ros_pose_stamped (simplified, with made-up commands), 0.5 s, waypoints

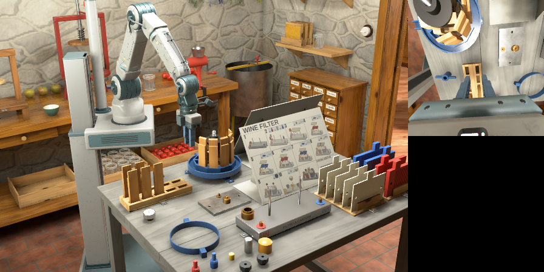R 308 -402 198, 0 -1 -100, 45 -90 1, 26. Base. Camera 200 -2069 882, 9 93 -37, 99 -11 -2
pose: {position: {x: 0.3082, y: -0.4021, z: 0.1976}, orientation: {x: 0.973, y: 0.229, z: -0.001, w: 0.003}}
gripper: {position: 0.0261}
base: {forward: 0.0000, left: 0.0000, turn_left: 0.000}

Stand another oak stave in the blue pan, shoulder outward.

pose: {position: {x: 0.1825, y: -0.4736, z: 0.1762}, orientation: {x: 0.973, y: 0.229, z: 0.000, w: -0.002}}
